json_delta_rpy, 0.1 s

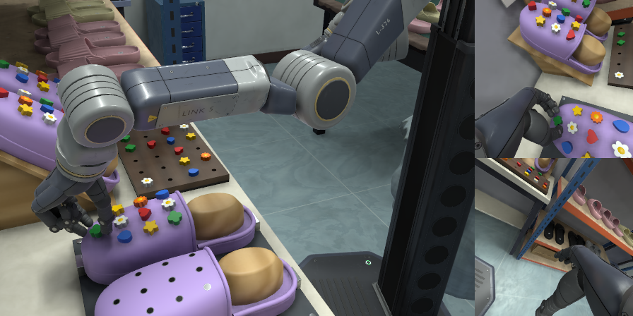R 139 -287 12, 0 0 -100, 100 0 0, 96, tips 15 -12 123, 21 106 124, 4 106 125, -13 107 122, -28 104 102. L 604 368 84, -24 -7 -97, -88 43 19, 23, tips 15 -28 124, 24 -66 125, 6 -66 125, -10 -40 61, -21 -39 55. Base. Camera 456 934 523, -8 -86 -51, -100 9 1

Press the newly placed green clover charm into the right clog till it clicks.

{"left": {"position": {"x": 3.1, "y": -0.4, "z": 5.7}, "rotation": {"roll": -0.6, "pitch": -0.9, "yaw": 0.3}, "grip": 0.26, "thumb": {"thumb_x": -0.1, "thumb_y": 2.3, "thumb_z": 0.2}, "index": {"index_x": 0.1, "index_y": -2.2, "index_z": 0.3}, "middle": {"middle_x": 0.0, "middle_y": -2.6, "middle_z": 0.1}, "little": {"little_x": -0.5, "little_y": -0.3, "little_z": 1.5}}}
